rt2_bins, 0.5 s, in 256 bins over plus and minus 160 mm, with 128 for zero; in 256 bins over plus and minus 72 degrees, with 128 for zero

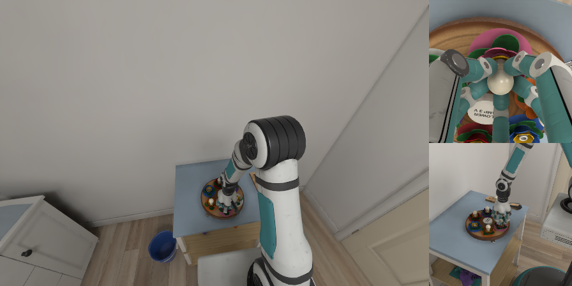R 426 57 72, 0 0 -100, 60 80 1, 23, tips 0 -19 146, 18 -6 146, 12 15 146, -11 17 146, -19 -6 146. Base. Camera 27 177 873, 77 -10 -63, -13 -99 0

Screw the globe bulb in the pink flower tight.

0 128 129 128 128 129 27 242 128 128 128 128 128 128 128 128 128 128 128 128 128 128 128 128 128 128
